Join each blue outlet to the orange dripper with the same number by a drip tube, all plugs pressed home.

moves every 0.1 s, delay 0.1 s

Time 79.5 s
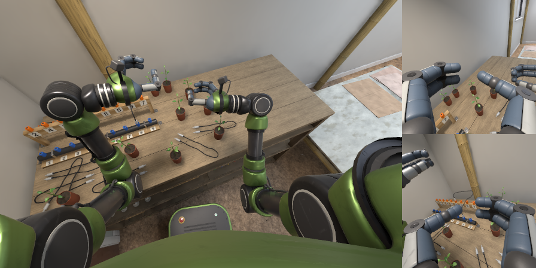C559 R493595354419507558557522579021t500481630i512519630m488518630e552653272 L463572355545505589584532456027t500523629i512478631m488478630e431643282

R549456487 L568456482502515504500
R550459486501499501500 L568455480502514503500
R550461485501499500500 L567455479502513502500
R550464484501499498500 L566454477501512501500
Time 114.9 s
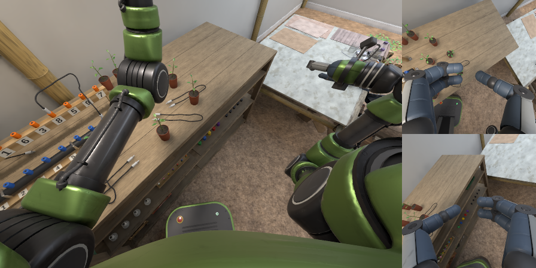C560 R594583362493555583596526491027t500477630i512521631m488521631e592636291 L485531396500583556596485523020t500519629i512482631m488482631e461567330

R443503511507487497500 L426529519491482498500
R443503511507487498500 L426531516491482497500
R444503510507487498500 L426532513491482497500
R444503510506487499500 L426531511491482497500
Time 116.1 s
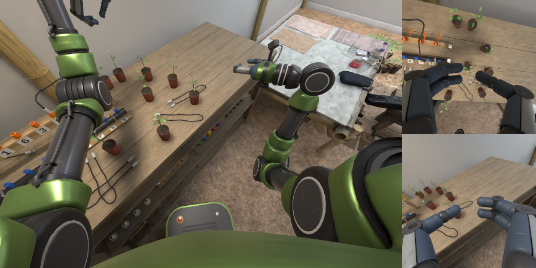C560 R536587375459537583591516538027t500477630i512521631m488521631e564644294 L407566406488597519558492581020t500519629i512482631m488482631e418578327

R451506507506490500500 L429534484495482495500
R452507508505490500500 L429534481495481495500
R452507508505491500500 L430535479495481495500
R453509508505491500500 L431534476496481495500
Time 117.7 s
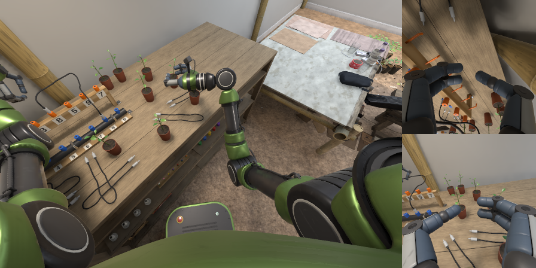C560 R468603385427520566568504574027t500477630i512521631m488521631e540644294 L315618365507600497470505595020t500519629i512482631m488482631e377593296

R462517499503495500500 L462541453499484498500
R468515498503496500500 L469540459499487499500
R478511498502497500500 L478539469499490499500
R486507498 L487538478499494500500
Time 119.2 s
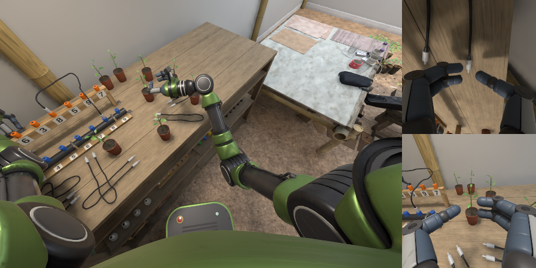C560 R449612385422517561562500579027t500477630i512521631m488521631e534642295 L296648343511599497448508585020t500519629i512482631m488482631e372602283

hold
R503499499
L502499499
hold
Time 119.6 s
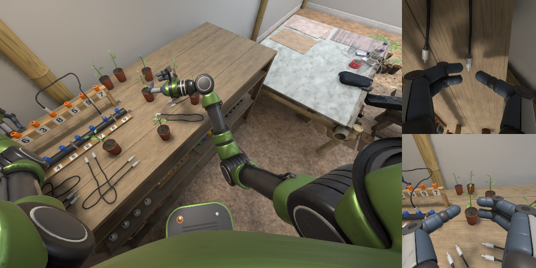C560 R450612386422517561562500579027t500477630i512521631m488521631e535642295 L297648344511599497448508585020t500519629i512482631m488482631e372602284

hold
L502508497500498500500
L502518496500497499500
L502526495500497499500
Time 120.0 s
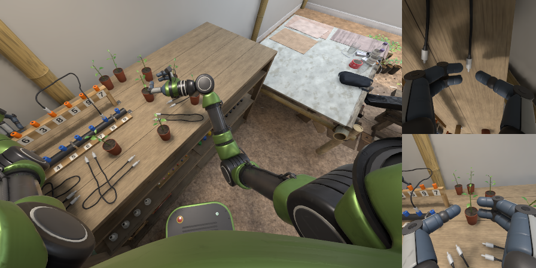C560 R450612385422517561562500579027t500477630i512521631m488521631e535642295 L297649343511599497447508584020t500519629i512482631m488482631e372603283

L502526496
L502523497500498500500
R501499499 L502518498
hold
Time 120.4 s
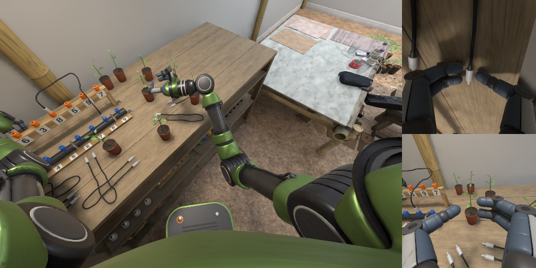C560 R450612385422517561562500579027t500477630i512521631m488521631e535643295 L297658342512599498444508583019t500518629i512482631m488482631e373605283

L502508498500500500500
hold
Lt500502503
Lt500503504
Lt500500503i500504500m500504500
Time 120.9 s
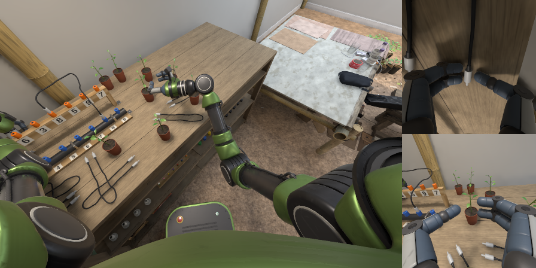C559 R449612386422517561562500579027t500477630i512521631m488521631e534642295 L296659343511599499444507583018t500517627i512482631m488482631e373605283

Lt500498503i500505500m500505500
Lt500498502i500505500m500505500
Lt500498502i500505500m500505500
Lt500498502i500504500m500504500
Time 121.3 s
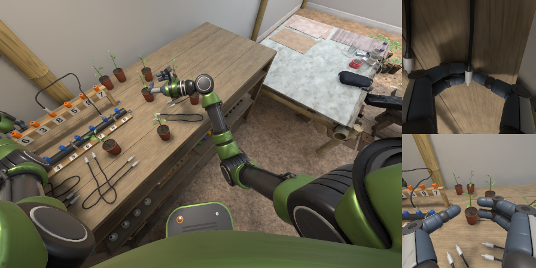C560 R449612386422517561562500579027t500477630i512521631m488521631e534642295 L296659343511599499444507583010t500514627i512486630m488487631e373605283

Lt500502502i500500501m500501500
Lt500500501i500501499m500501498
Lt500498499i500502498m500503497
Lt500497499i500503498m500504498
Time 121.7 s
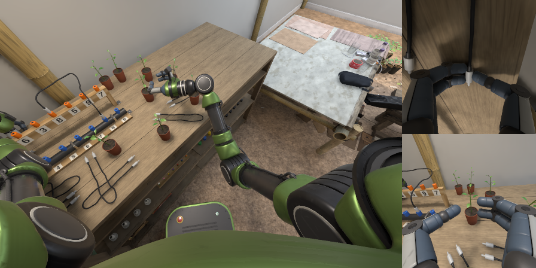C560 R449612386422517561562500579027t500477630i512521631m488521631e534642295 L296659343511599499444507583008t500513627i512488630m488488630e373605283

hold
hold
Lt500497499i500504499m500504498
L503503497t500494498i500506498m500506497
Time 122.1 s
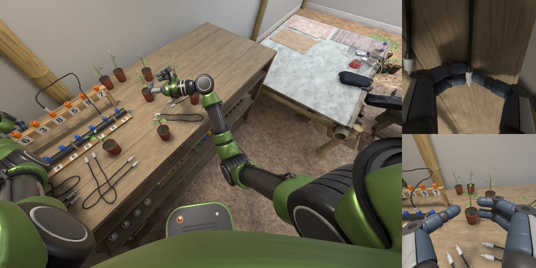C560 R450612386422517561562500579027t500477630i512521631m488521631e534642295 L296659343511599498444507583006t500512626i512489629m488489630e373605283

L503501497t500493498
L502497497m500506497
L502492498t500493497i500506497m500507497
L501485498500501500500i500507497
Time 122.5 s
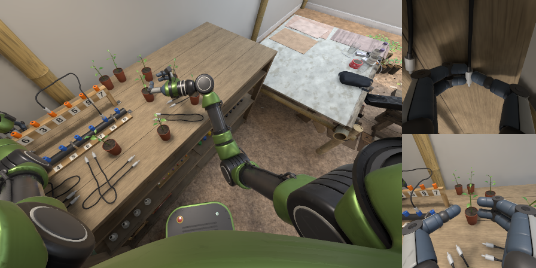C560 R450612385422517561562500579027t500477630i512521631m488521631e535642295 L297659342511599498444508583005t500512627i512489630m488490630e373605282

L499476499501502502500t500496499i500505498m500505498
R501498498 L497469498501504503500
R500497498 L495463497501507506500
R499496498 L493457497502510508500t500495497m500505497
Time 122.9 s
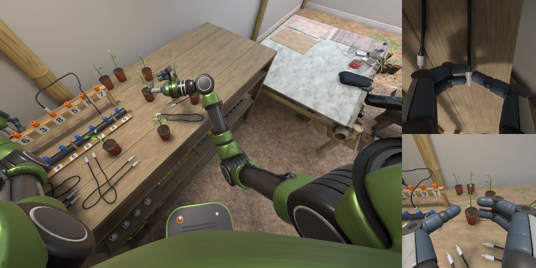C560 R450612385422517561562500579027t500477630i512521631m488521631e535642295 L296651342509600498447506584006t500512628i512490630m488490630e373605282

R499496498 L492450496503513511500
R499495497 L491444495504516513500
R498494497 L492438495504519515500
R497493496 L492432495505521518500
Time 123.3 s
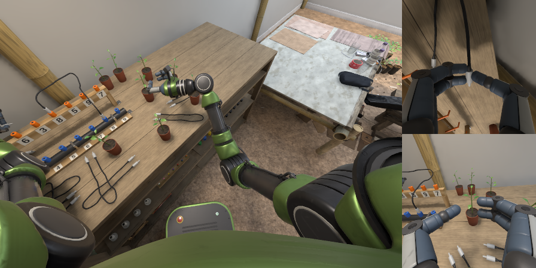C560 R449611385422517561562500579027t500477630i512521631m488521631e534642295 L292633341495600502461496592005t500512627i512490630m488490630e373605281

R497492496 L493427496505524521500
R497491495 L495423496506526524500t500494497i500506497m500506497
R496490495500499500500 L497421498506529527500t500493497
R495490495 L499420499507530530500t500494497
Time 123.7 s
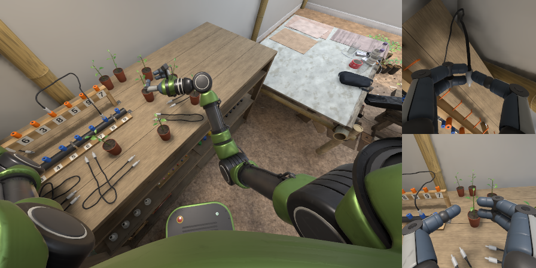C560 R447608384422517561562500579027t500477630i512521631m488521631e533642296 L289608340471595513493484598005t500512627i512490630m488490630e371603280

R495490495 L501420501507531531500t500493496
R495490494 L504421502507531532500t500492495i500507496m500507496
R496490495 L507424503507529531500i500508496m500508496
R496491495 L509429503507527530500
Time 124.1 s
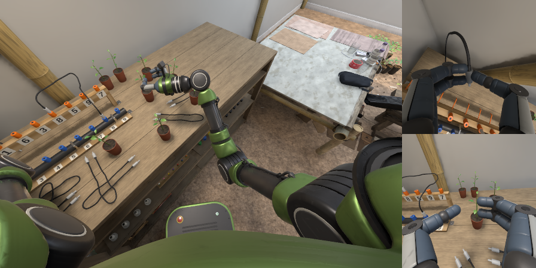C560 R445605382422518560561500579027t500477630i512521631m488521631e532641297 L288579342447577536536481591005t500512627i512490630m488490630e367600277

R497492496 L510435504506524527500
R497492496 L511442503506522525500
R498493496 L511450502506519523500t500493497i500506497m500506497
R498494496 L510457501506516520500t500495498i500505498m500505498
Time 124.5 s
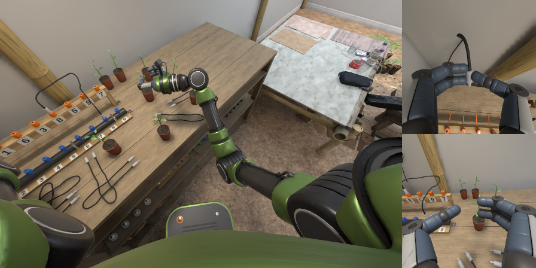C560 R444602381422517560561500579027t500477630i512521631m488521631e531640297 L291557344439554558565492575005t500512627i512490630m488490630e364595275

R498496497 L509463500505514518500
R499496498 L508467500505512516500t500494497i500505497
R500497498 L506478499503508511500i500506497m500506497
hold
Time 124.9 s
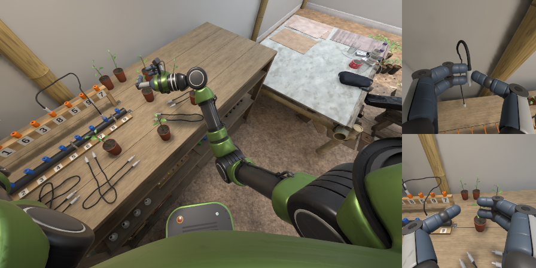C560 R443601380422517560561500579027t500477630i512521631m488521631e530640298 L294544344440537571578504563005t500512628i512490631m488490630e362591273

L503497499501501502500
hold
L502499499
hold
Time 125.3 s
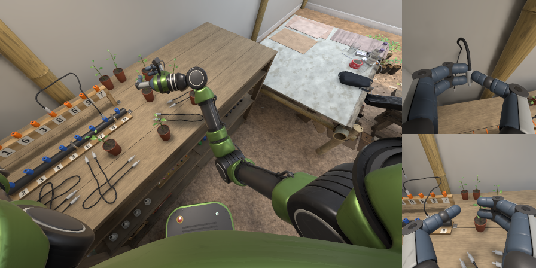C560 R443600380422517560561500579027t500477630i512521631m488521631e530640298 L295542345441534573579505561005t500512628i512490631m488490630e361591273

hold
hold
hold
hold
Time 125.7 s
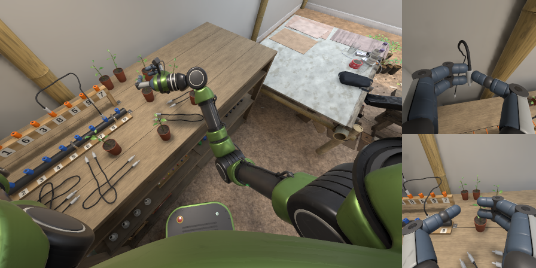C560 R443600380422517560561500579027t500477630i512521631m488521631e530640298 L295542345441534573579505561005t500512628i512490631m488490630e361591273

hold
hold
hold
R501498499 L501498499
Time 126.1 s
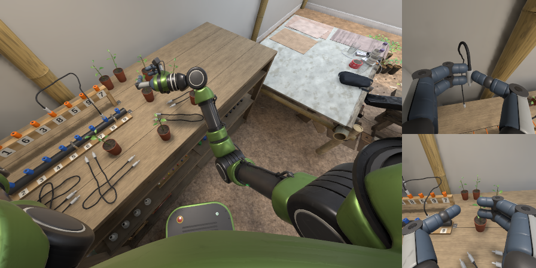C560 R443600380422517560561500579027t500477630i512521631m488521631e530640298 L295542345441534573579505561005t500512628i512490631m488490630e362591273

R501494499e499494501 L501493499e500494501
R501486499e499487501 L502486499e500486501
R501477499e499479501 L502477499e500478501
R502470499e498474502 L502470499e499472501
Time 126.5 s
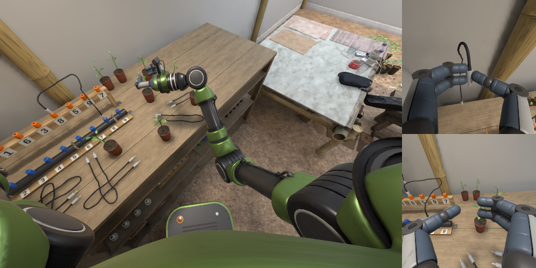C560 R443600380422517560561500579027t500477630i512521631m488521631e530641298 L295542345441534573579505561005t500512628i512490631m488490630e362592272

R502468499e498472503 L502467499e499469502
R502470499e499473502 L502469499e499471501
R501473499e499474501 L502473499e500474501
R501474499e499474500 L501474499e500474501
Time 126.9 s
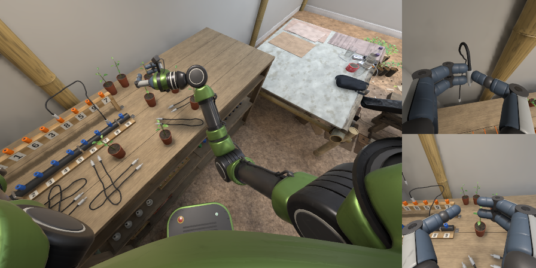C560 R443598380422517560561500579027t500477630i512521631m488521631e529640298 L295540345441534573579505561005t500512628i512490631m488490630e361591273

R501474499e499474500 L501474498e500474501
R501474499e499474500 L501473498e500474501
R501475499e499475500 L502474498e500475501
R501477499e500476499 L502477499e501477501
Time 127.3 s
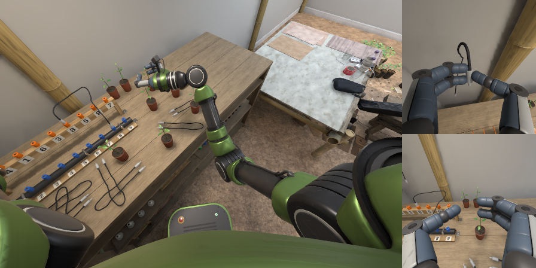C560 R443599380422517560561500579027t500477630i512521631m488521631e529640298 L295540345441534573579505561005t500512628i512490631m488490630e361591273

R502483499e501479497 L502483499e502482500
hold
hold
hold
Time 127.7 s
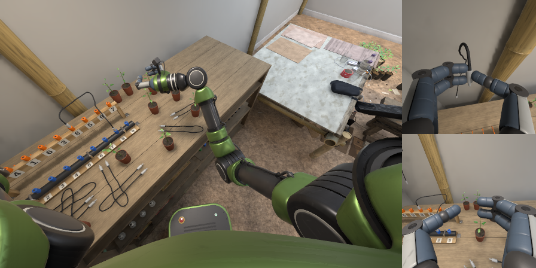C559 R443600380422517560561500579027t500477630i512521631m488521631e530640298 L295543345441534573579505561005t500512628i512490631m488490630e361591273

hold
hold
hold
hold
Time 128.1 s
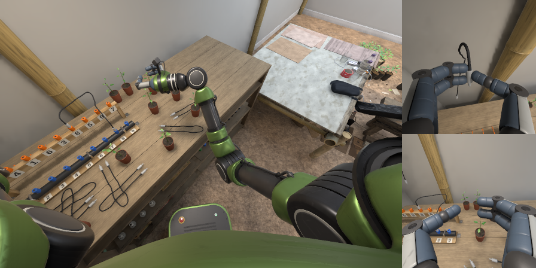C560 R443600380422517560561500579027t500477630i512521631m488521631e530640297 L295542345441534573579505561005t500512628i512490631m488490630e362591272

B503497504
R501499499 B510488515
B520476529
B529466541
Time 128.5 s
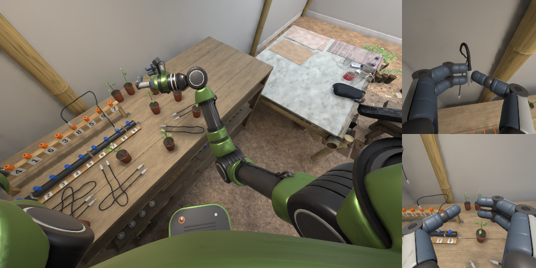C559 R443600381422517560561499579027t500477630i512521631m488521631e531640298 L295543345441534573579505562005t500512628i512490631m488490630e363591275

B534460547
B535460548
B530465542
B522475531
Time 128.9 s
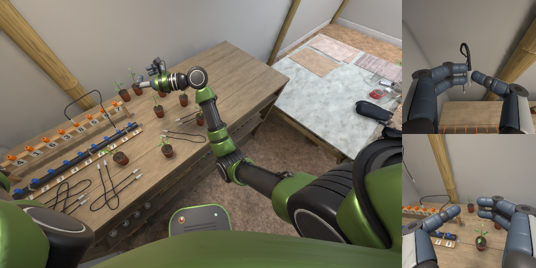C560 R442601381422517560561501579027t500477630i512521631m488521631e528640295 L295542345441534573579506561005t500512628i512490631m488490630e359591273

B510488516
hold
hold
hold
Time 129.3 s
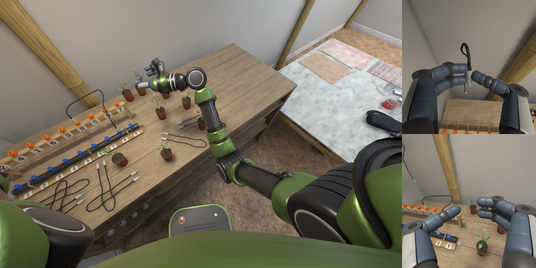C560 R442600379422517560561500579027t500477630i512521631m488521631e530640297 L294542344441534573579505562005t500512628i512490631m488490630e361591271

hold
hold
hold
hold
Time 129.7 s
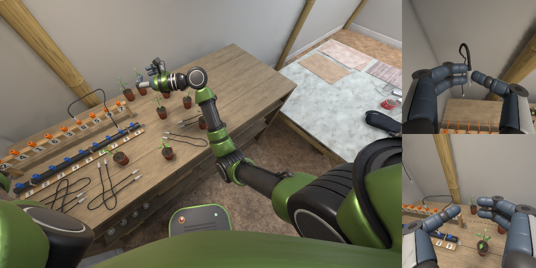C560 R443601381422517560561500579027t500477630i512521631m488521631e530640298 L295542345441534573579505561005t500512628i512490631m488490630e361591273

hold
hold
hold
hold
